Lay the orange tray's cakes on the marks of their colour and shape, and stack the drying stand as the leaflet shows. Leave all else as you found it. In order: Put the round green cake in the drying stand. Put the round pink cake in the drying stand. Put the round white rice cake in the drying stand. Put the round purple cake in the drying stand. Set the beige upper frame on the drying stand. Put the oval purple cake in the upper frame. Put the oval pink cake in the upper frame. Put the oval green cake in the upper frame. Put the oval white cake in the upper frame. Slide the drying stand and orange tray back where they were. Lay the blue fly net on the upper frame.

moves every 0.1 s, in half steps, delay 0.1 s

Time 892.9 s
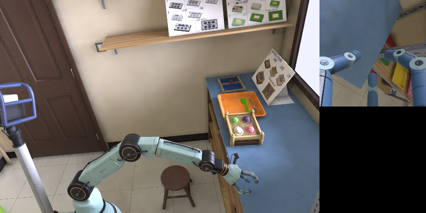C536 R574754427578561486512463408044t500470647i526515647m474515646e442696449

R522502479
R507500492498502497500
hold
R500500503
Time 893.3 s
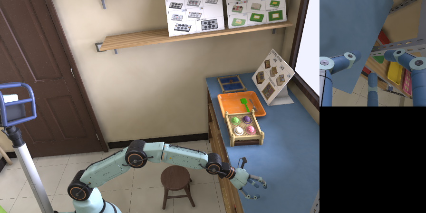C536 R580754421579558479505460409044t500470647i526515647m474515646e446702447

hold
B503500500
B508501500
B514501500
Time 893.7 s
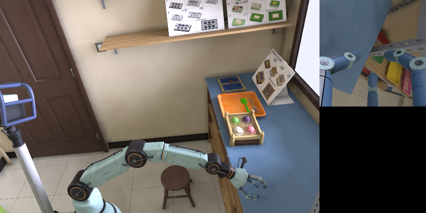C536 R580754421579557479505459409044t500470647i526515647m474515646e446702447

B519501500
B525502500
B530503500
B536503500
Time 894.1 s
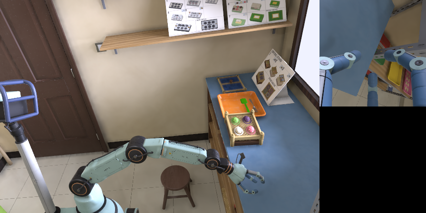C536 R580754429579557479505459409044t500470647i526515647m474515646e446702455

B540503500
B545504500
B549504501
B553504501
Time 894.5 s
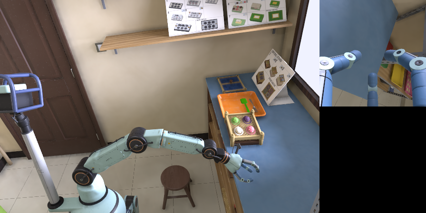C536 R579754446579557479505459409044t500470647i526515647m474515646e445702472

B557505500
B560505500
B563505500
B566505500
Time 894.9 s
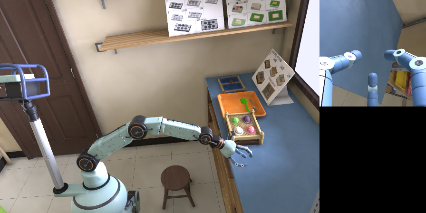C536 R578754471579557479505459409044t500470647i526515647m474515646e444702497

B569506500
B571506501
B572506501
B573506500
